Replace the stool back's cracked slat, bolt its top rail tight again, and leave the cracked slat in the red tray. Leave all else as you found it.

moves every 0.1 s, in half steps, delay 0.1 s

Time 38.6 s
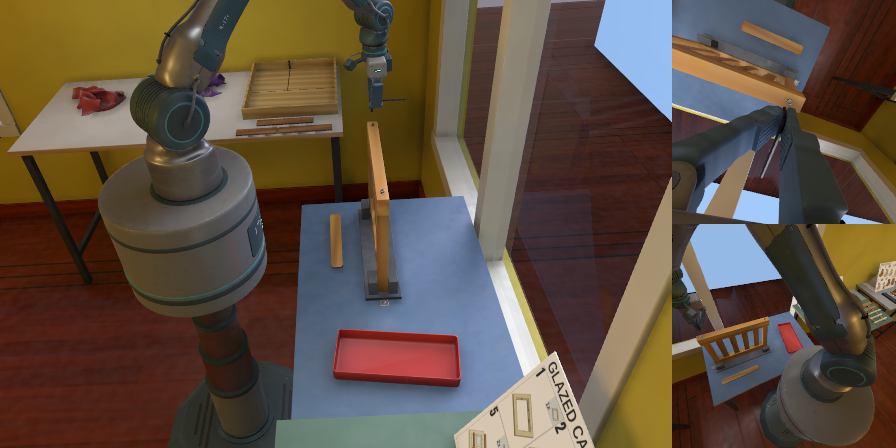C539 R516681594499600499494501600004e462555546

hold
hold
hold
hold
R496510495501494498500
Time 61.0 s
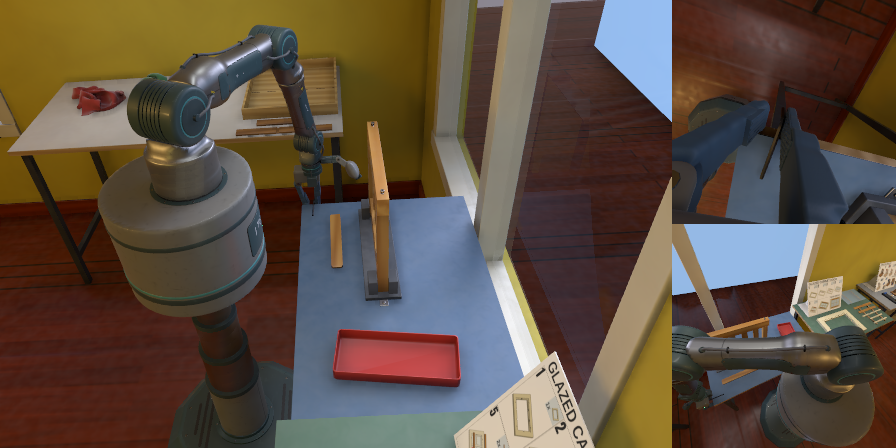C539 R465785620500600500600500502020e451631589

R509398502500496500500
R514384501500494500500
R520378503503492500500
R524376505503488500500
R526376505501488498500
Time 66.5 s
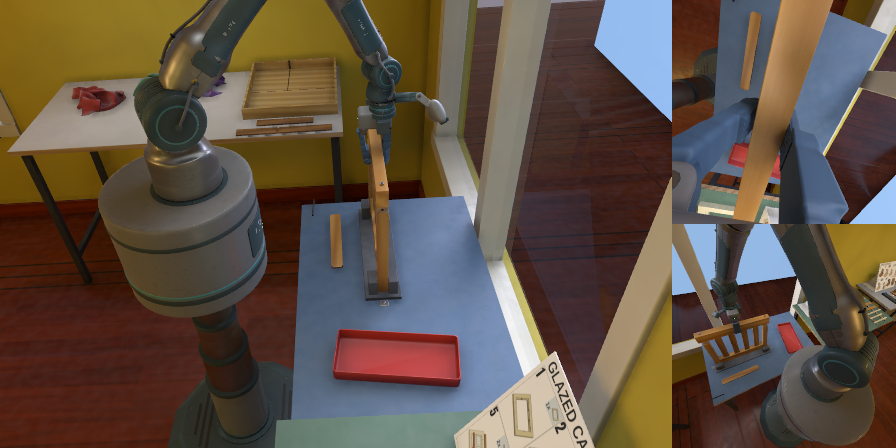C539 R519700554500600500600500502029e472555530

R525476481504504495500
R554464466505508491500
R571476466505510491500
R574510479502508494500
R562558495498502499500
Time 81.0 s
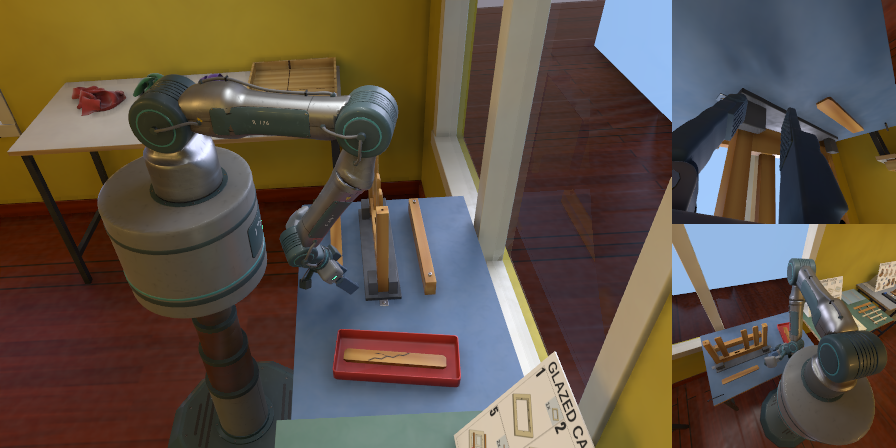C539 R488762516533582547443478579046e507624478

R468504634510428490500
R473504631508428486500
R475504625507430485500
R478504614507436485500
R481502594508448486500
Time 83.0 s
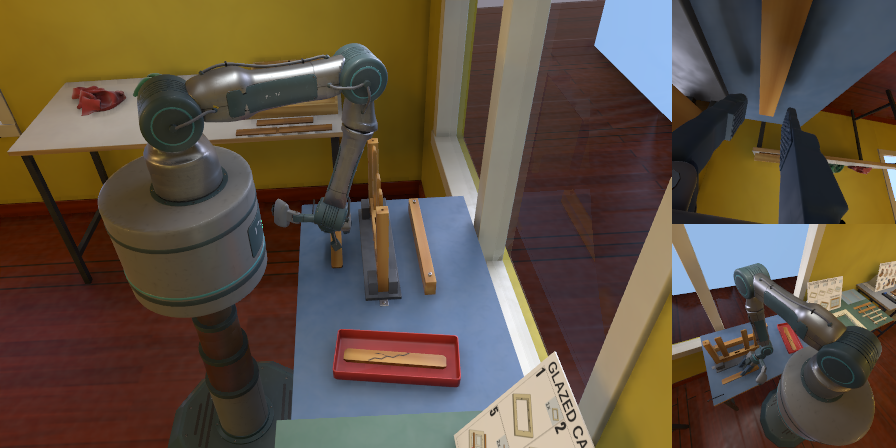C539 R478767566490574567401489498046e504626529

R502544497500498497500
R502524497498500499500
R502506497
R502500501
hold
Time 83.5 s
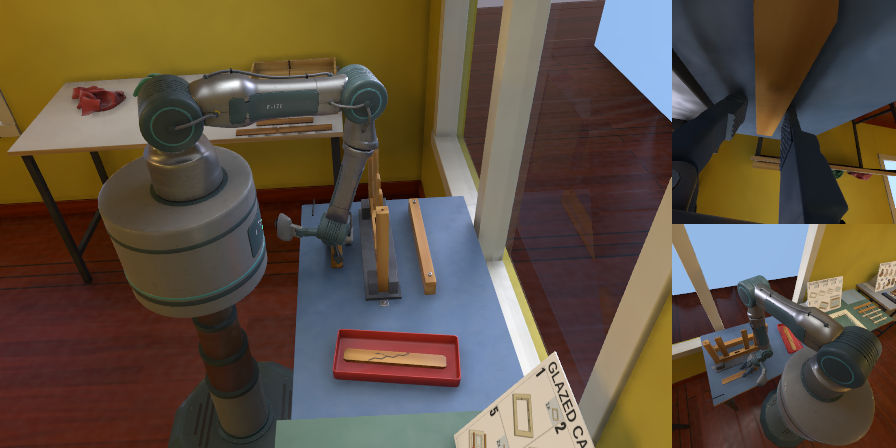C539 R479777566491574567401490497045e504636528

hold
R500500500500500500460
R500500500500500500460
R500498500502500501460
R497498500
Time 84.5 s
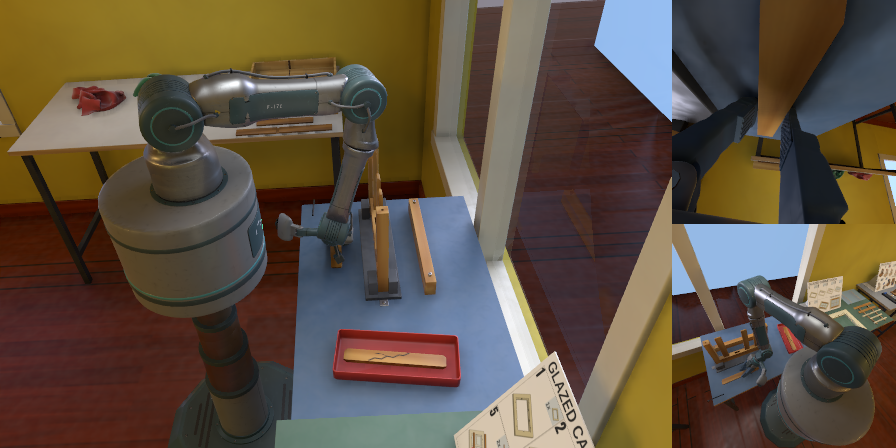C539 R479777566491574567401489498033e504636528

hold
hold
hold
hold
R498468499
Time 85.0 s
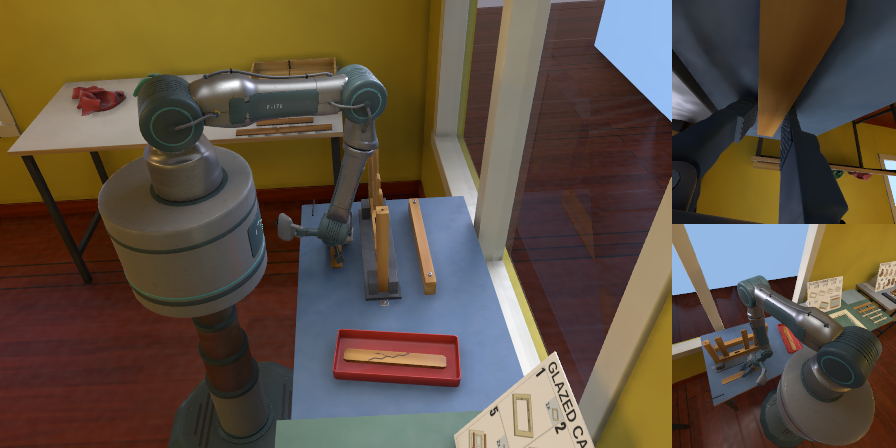C539 R479777566491574567401489498033e504636528

R500436497494500501500
R508408496473500499500
R514392495448502498500
R520384493428510495500
R523388490420518492500
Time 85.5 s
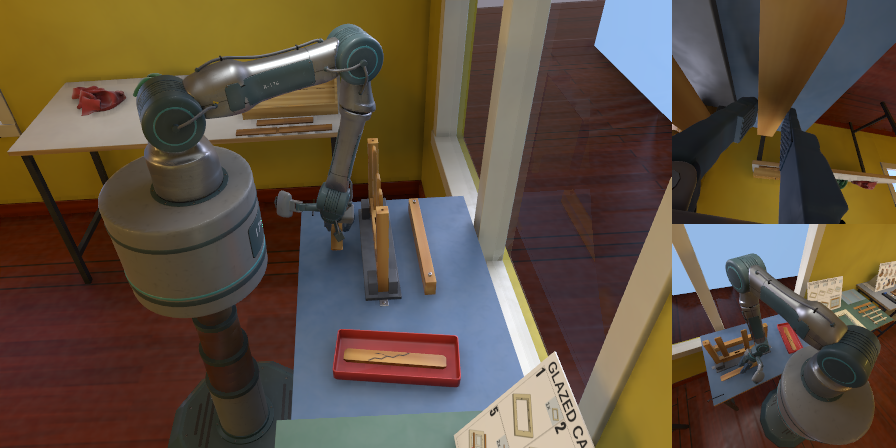C539 R481759565492586551400490501033e500610538

R516414492441520495500
R508446496466518499500
R510466493478514499500
R512468494482514497500
R505468496484514498500
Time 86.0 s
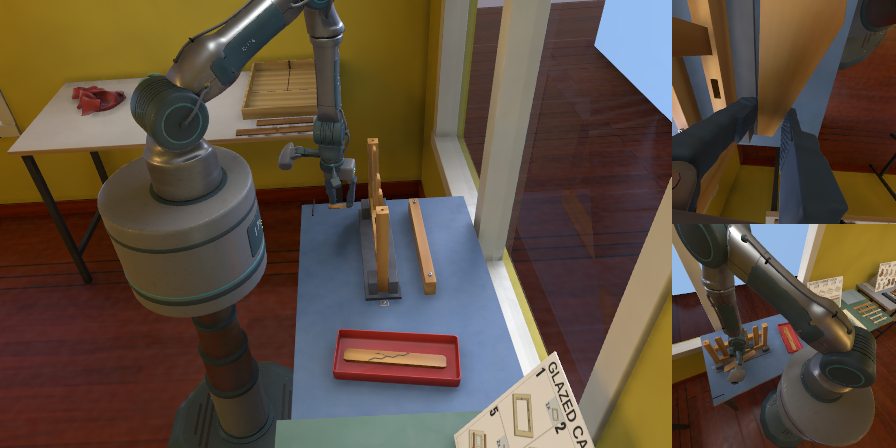C539 R486740563500600507402498520033e480580553

R501468498483514499500
R504468498483514499500
R506464495482520501500
R521440496472542504500
R528418499464566508500
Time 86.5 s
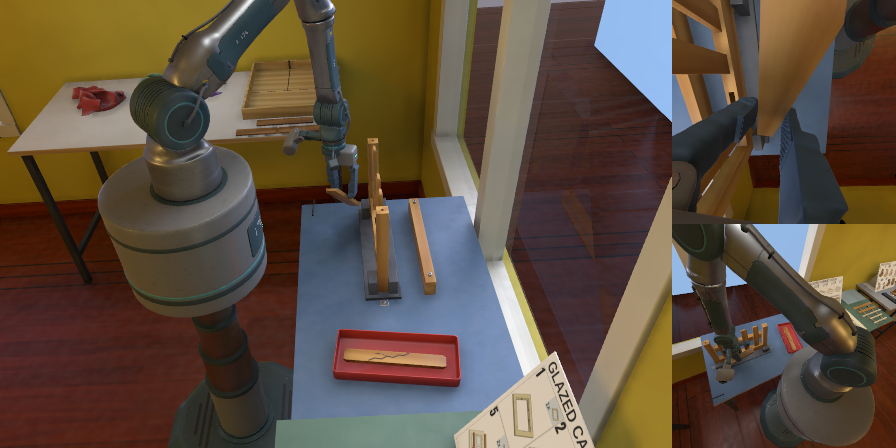C539 R488731563501600491406504534033e473574555

R535418510465580516500
R545432517472584524500
R557448518482584534500
R565460514488582539500
R568464504495578546500
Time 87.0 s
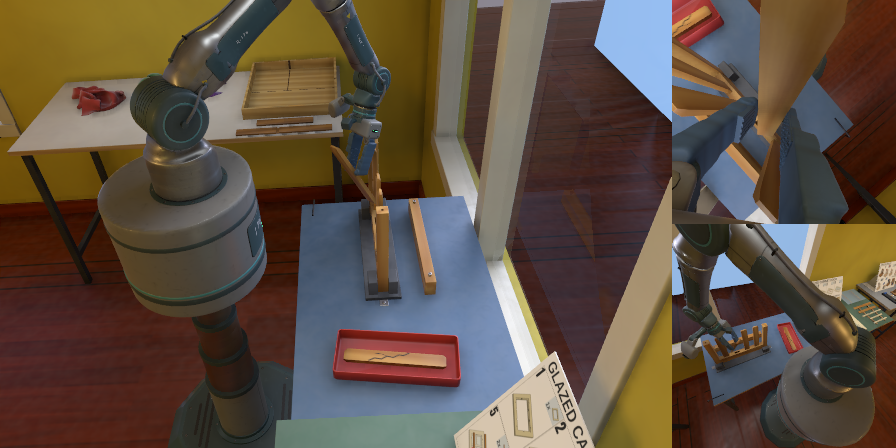C539 R499713567468591473450508586033e477575551

R565468494501574548500
R554500489504560544500
R540536488506542535500
R518554493504522521500
R504552495
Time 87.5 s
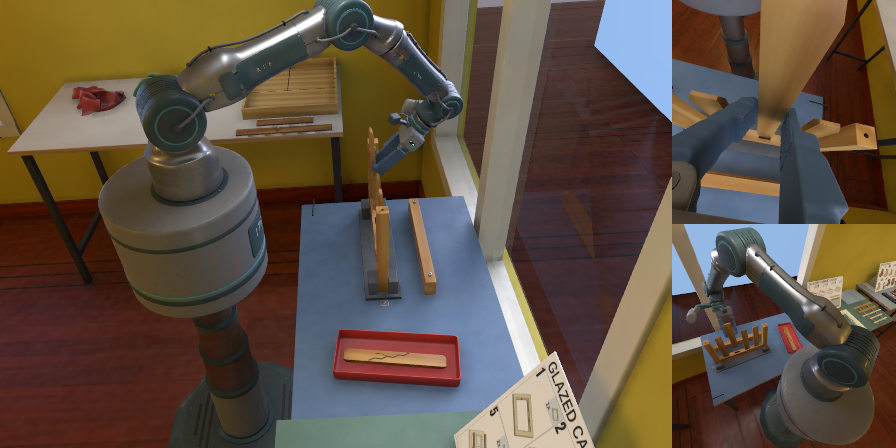C539 R515711567428569503505501600033e498601537

R497530498
R497510498
hold
hold
hold
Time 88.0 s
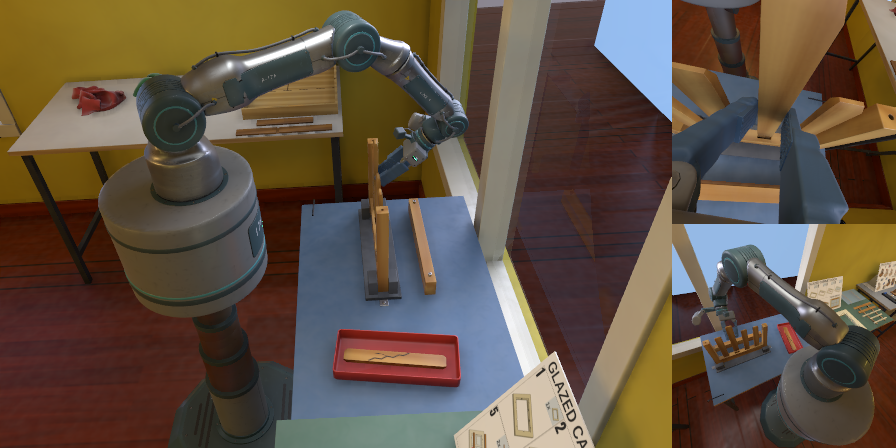C539 R516718567426567506509501600033e500609536

hold
hold
R498506496
R498516496502500501500
R497522498
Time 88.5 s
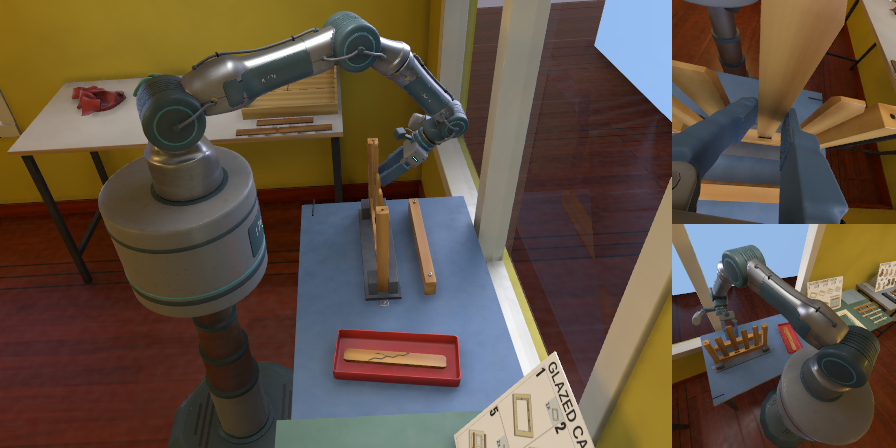C539 R516719567426567506509501600033e500609536

R498520499
R497518498
R497518498
R497528498
R497538498
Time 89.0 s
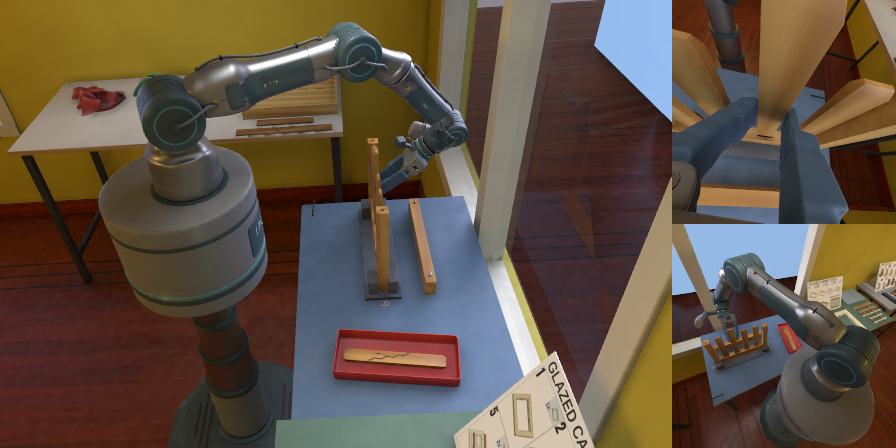C539 R516725567425566506509500600033e501615536

R497542498
R497536498
R497518498
R497504498
hold
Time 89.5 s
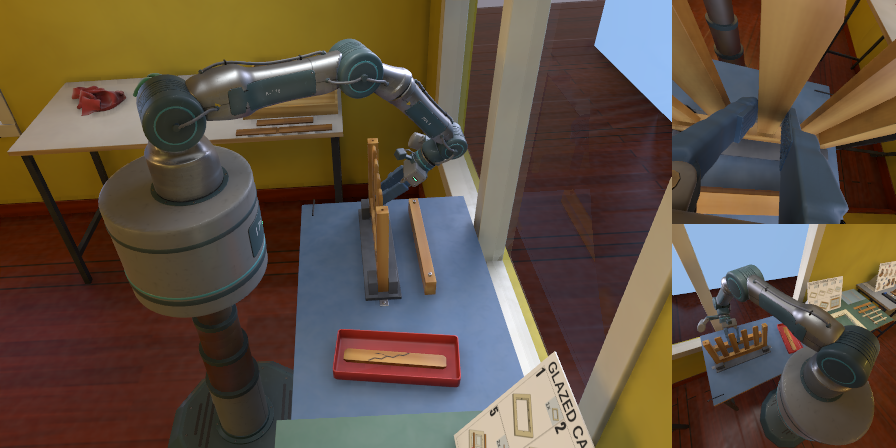C539 R516734567425565506509500600033e502624536

hold
hold
hold
hold
hold
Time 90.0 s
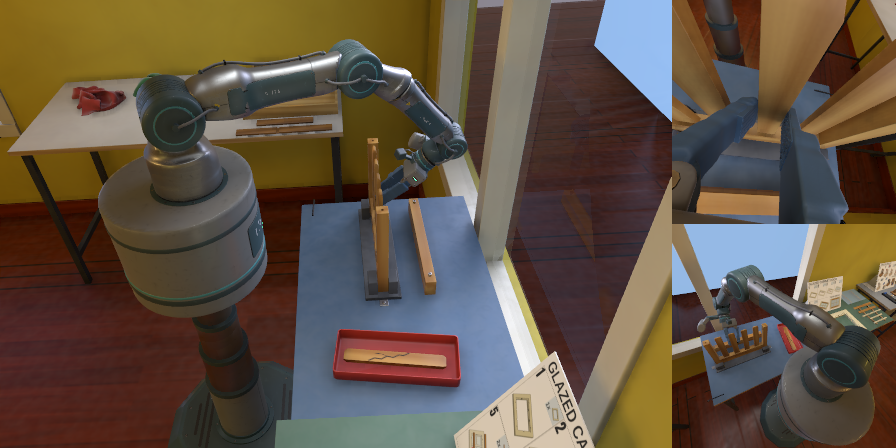C539 R516734567425566506509500600033e502625536

R497504498501500498514
R497504498501500498512
hold
R494504498
hold
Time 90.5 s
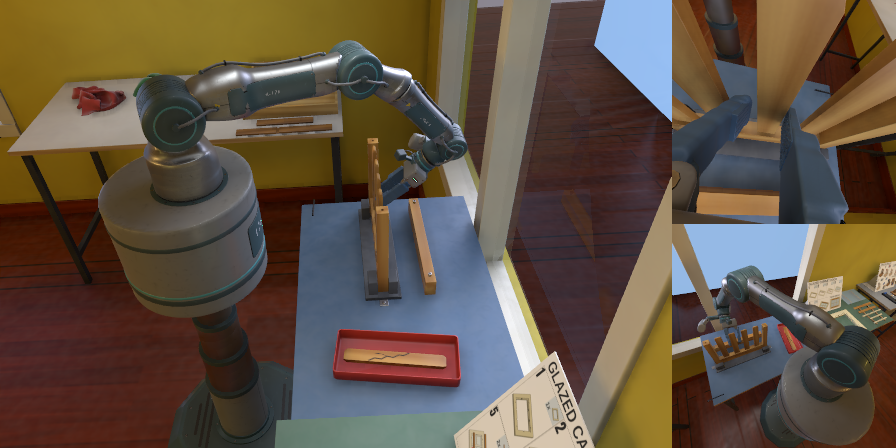C539 R516735567425566507509500600045e502625536

R512482497500500497500
R539464495497502498500
R555470481482518491500
R556500463462538481500
R548526451449552474500
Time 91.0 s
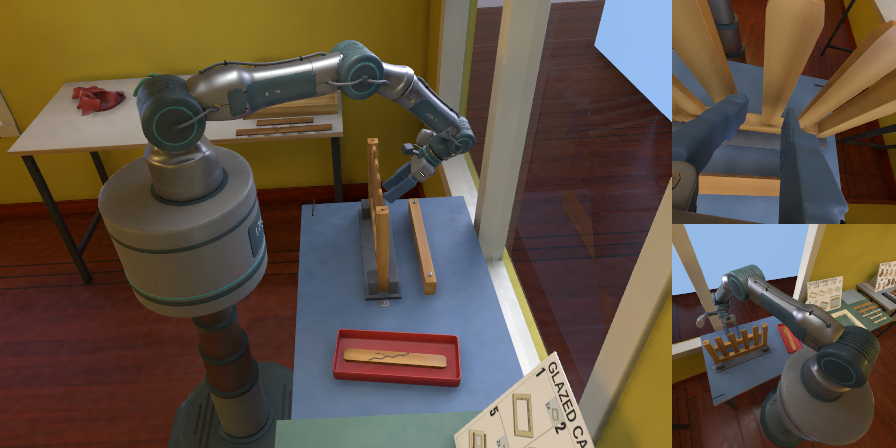C539 R523730565427569506514506599045e502624534

R536542450448556470503
R532554452450560464500
R534558456454562462500
R539562469460562460500
R550568488465562453500
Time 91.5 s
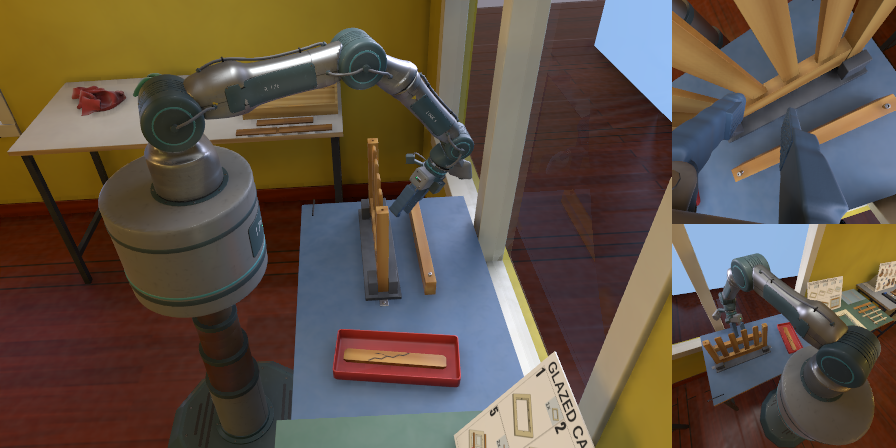C539 R534743553453588503567534566048e503616530

R555566504474562452500
R554558511485558453500
R550546511493550460500
R543534510497540468500
R527520508501524478500
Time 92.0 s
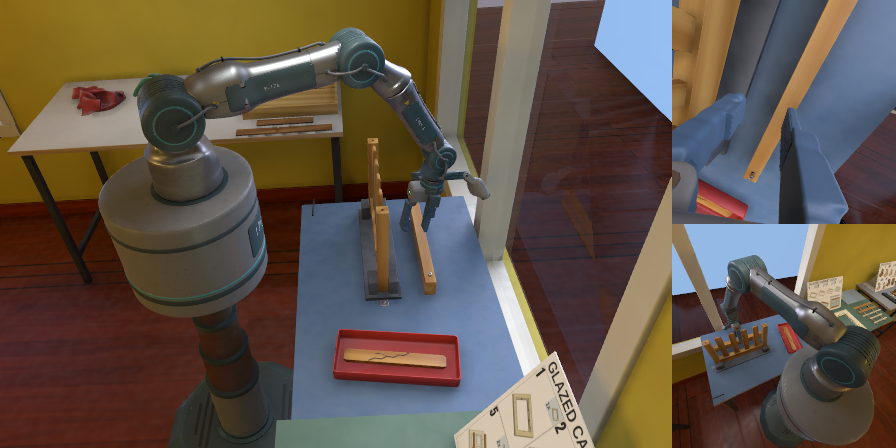C539 R549760553490600499599510513048e502618533

R509508505500510490500
hold
hold
hold
hold
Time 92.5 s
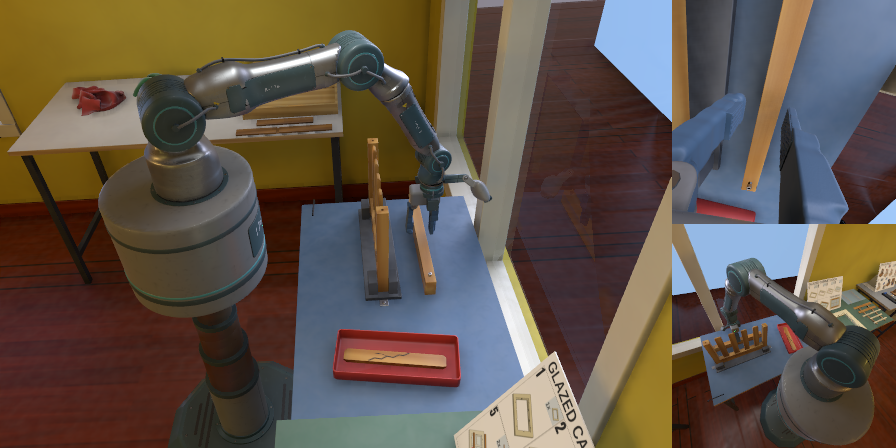C539 R552763555500600500600500501048e502619534

hold
R496496495
hold
hold
R498498499
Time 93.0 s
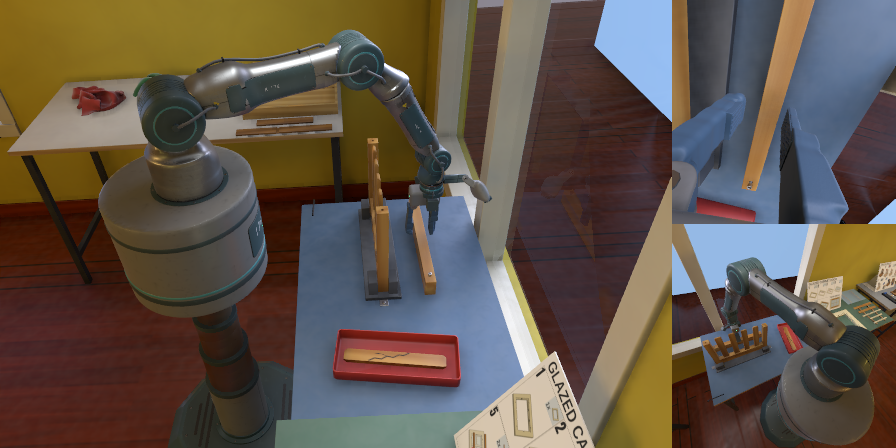C539 R552762554500600500600500502048e502619534

hold
hold
hold
hold
R500520500
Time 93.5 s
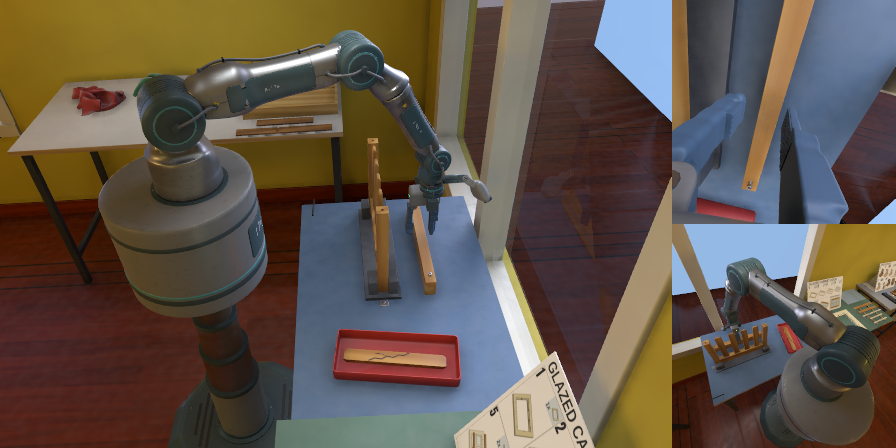C539 R552763554500600500600500502048e502619534

R500544500
R497556500
R497552500501500498500
R496544499
R497532498
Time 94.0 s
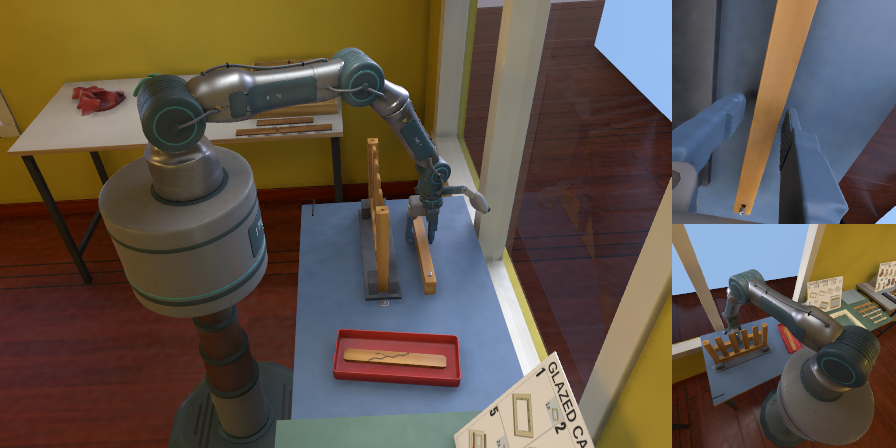C539 R552774555499600500600501502048e502630535

R494514498
R491502498
hold
R496496499
hold
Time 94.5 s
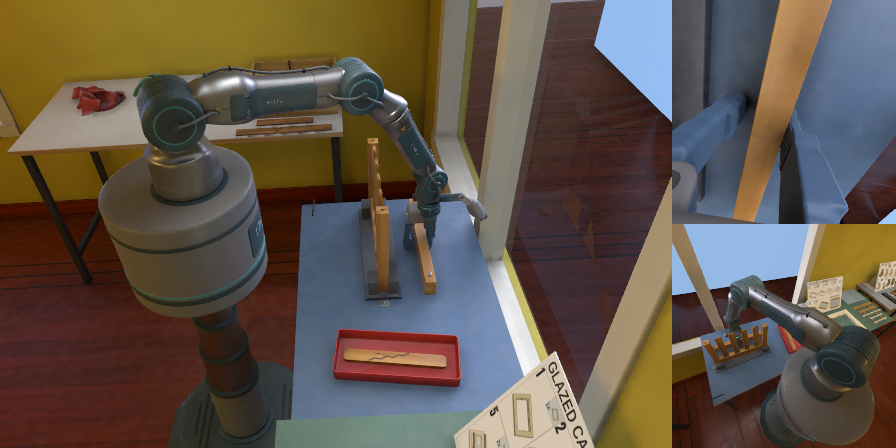C539 R551779555500600500600500502048e502634535

R498496499500500500460
R498498499500500500460
R497498498501500498460
hold
R498496499500500500470
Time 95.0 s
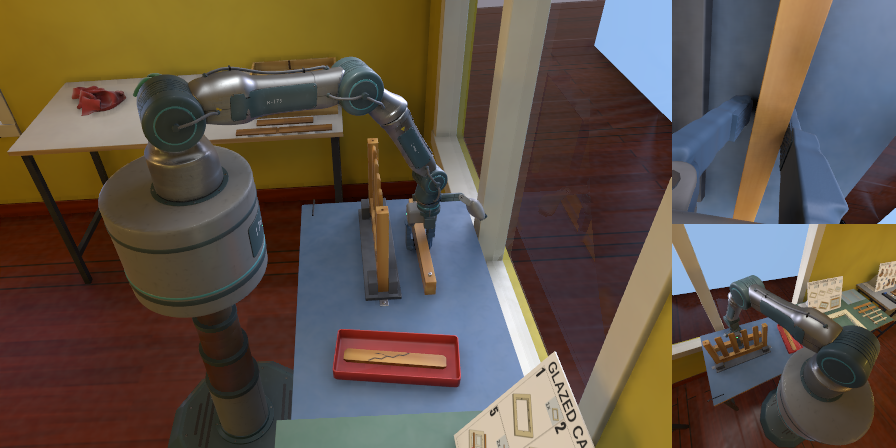C539 R551779555500600500600500502030e502634535

R498496499
hold
hold
hold
hold
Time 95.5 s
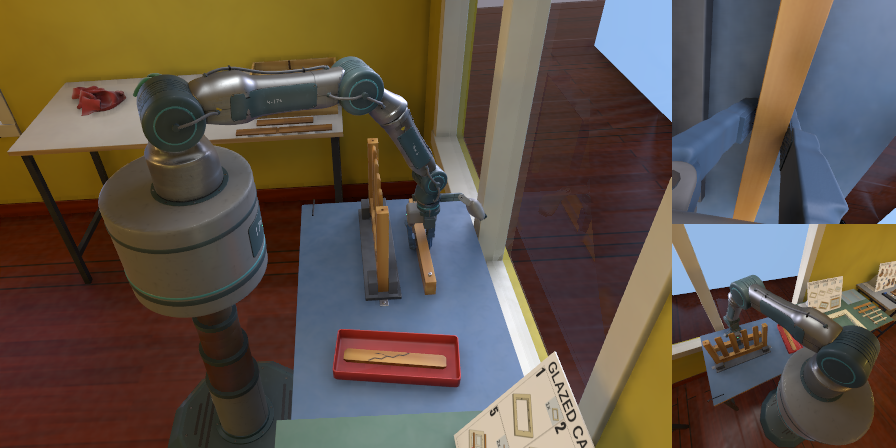C539 R551779555500600500600500502030e502634535

hold
hold
hold
hold
hold
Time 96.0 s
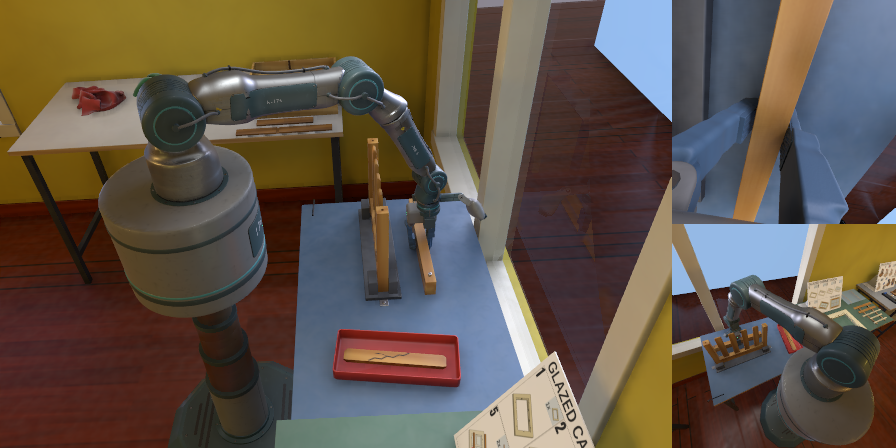C539 R551779555500600500600500502030e502634535

hold
R498468499
R498438499
R494406498
R484386498500500503500
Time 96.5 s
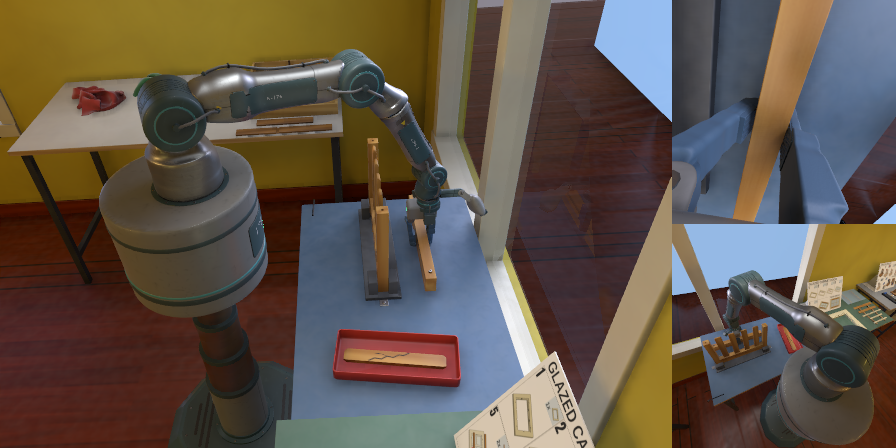C539 R551773555501600500600499502029e502628535

R478374499499500504500
R471376498499502504500
R470378497
R471378498
R470376500500502500500
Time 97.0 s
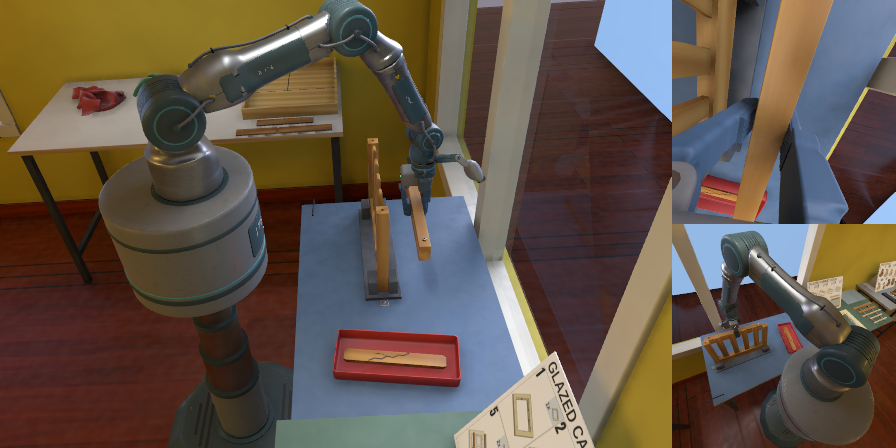C539 R545742554500600500600500501029e498597534

R468376498501502498500
R466378499501500498500
R460380500501500498500
R450386499501500498500
R438398498
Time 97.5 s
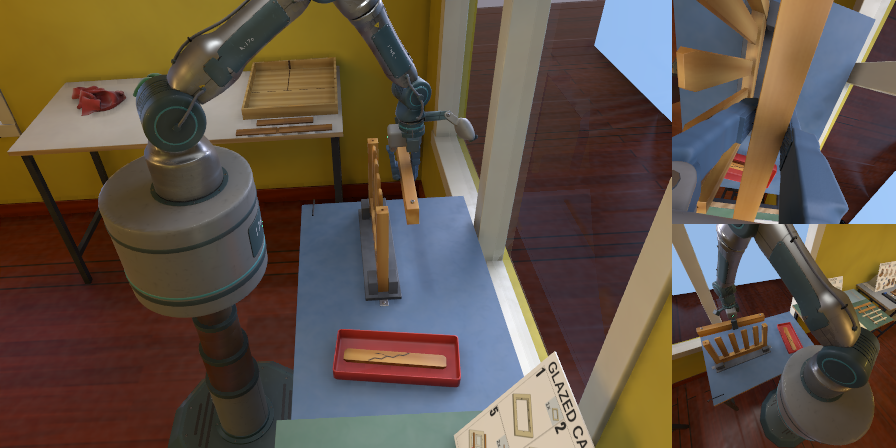C539 R537711554503600501600497500029e484568531

R424430497499498504500
R418464498497496508500
R444504497
R474526498499498504500
R491522498
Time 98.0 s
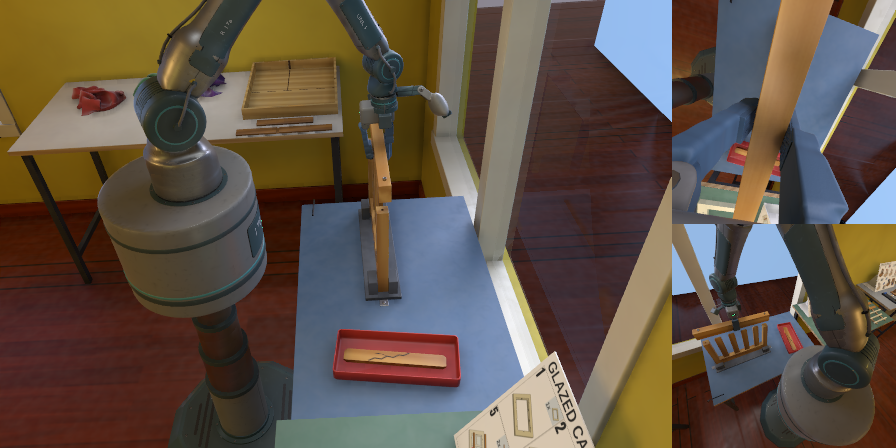C539 R520697554501600500600499501029e471553529

hold
hold
hold
hold
hold
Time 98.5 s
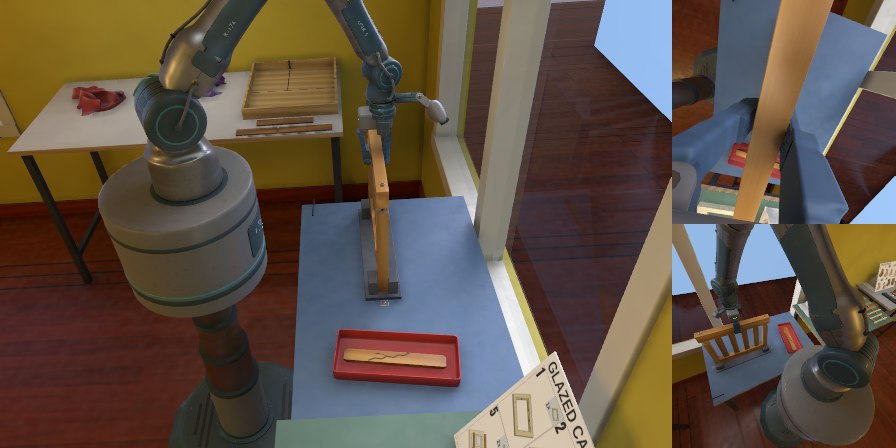C539 R519700554500600500600500502029e472555530

R500498497
hold
hold
hold
R497496498
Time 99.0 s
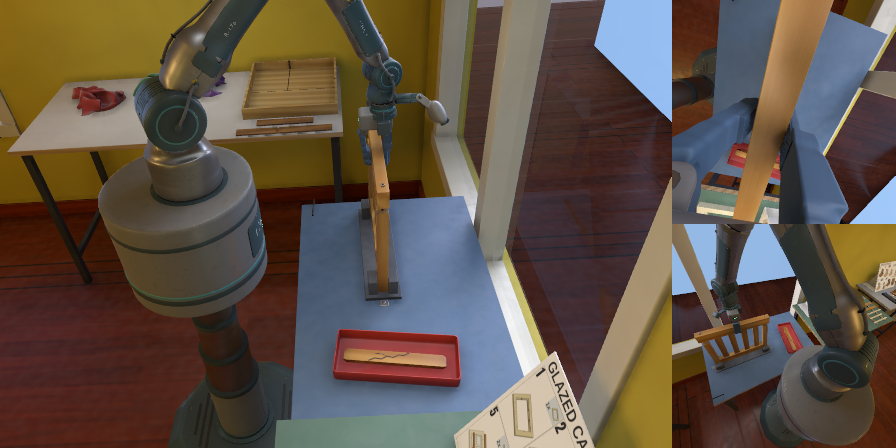C539 R519700554500600500600500502029e473555530

R496502499
R496506499
R496508499
R498506499
R498506499
